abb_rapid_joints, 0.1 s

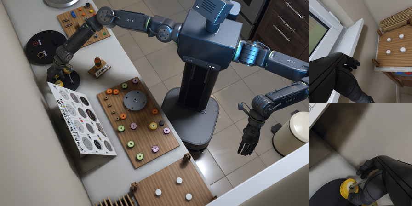R joints 26 92 -58 62 100 -26 12, 377 -743 90, 0 0 -100, 76 -65 0, 40, tips 14 12 105, 20 65 105, 5 64 105, -8 36 47, -18 35 43. L joints 138 70 -125 123 79 -67 54, 483 277 316, 0 0 -100, -100 0 0, 81, tips 13 10 103, 18 -89 104, 3 -90 105, -11 -90 102, -24 -88 86. Torso joints 736. Base. Camera 1041 46 1515, -45 -14 -88, -33 94 2
T_ROB_R: MoveAbsJ [25.8,92.2,-57.9,61.8,100.4,-26.2,12.1], vmax, fine, tool0;
T_ROB_R: g_MoveTo 40.3;
T_ROB_R: Set_thumb [13.6,11.6,104.6];
T_ROB_R: Set_index [20.1,64.8,105.5];
T_ROB_R: Set_middle [5.4,64.2,105.1];
T_ROB_R: Set_ring [-8.1,35.8,47.3];
T_ROB_R: Set_little [-17.9,34.8,43.1];
T_ROB_L: MoveAbsJ [138.0,69.6,-125.4,122.7,79.2,-67.0,54.1], vmax, fine, tool0;
T_ROB_L: g_MoveTo 80.6;
T_ROB_L: Set_thumb [12.6,10.3,103.3];
T_ROB_L: Set_index [17.7,-89.1,104.2];
T_ROB_L: Set_middle [3.3,-89.6,105.2];
T_ROB_L: Set_ring [-10.5,-90.1,102.1];
T_ROB_L: Set_little [-23.7,-87.9,85.7];
Set_torso [736.0];
Set_base [0.0,0.0,0.0];

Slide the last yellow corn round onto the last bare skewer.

T_ROB_R: MoveAbsJ [27.2,101.8,-56.5,73.1,101.0,-29.3,13.2], vmax, fine, tool0;
T_ROB_R: g_MoveTo 55.4;
T_ROB_R: Set_thumb [12.6,3.6,104.6];
T_ROB_R: Set_index [20.2,74.7,105.4];
T_ROB_R: Set_middle [5.5,74.2,105.1];
T_ROB_R: Set_ring [-8.1,34.8,51.3];
T_ROB_R: Set_little [-17.9,33.8,46.1];
Set_base [-0.1,-0.1,0.0];
